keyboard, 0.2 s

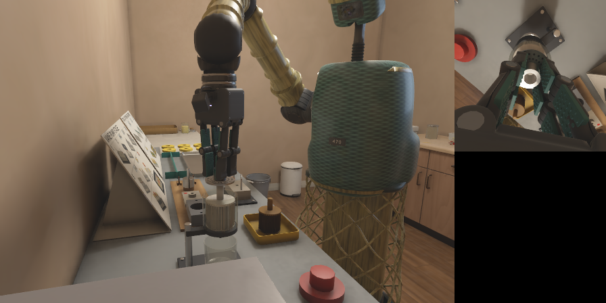R -15 143 538, 0 100 0, -76 0 65, 20. Base. Camera 365, 0 21 98, 100 0 0

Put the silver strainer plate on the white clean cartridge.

> f5 x20
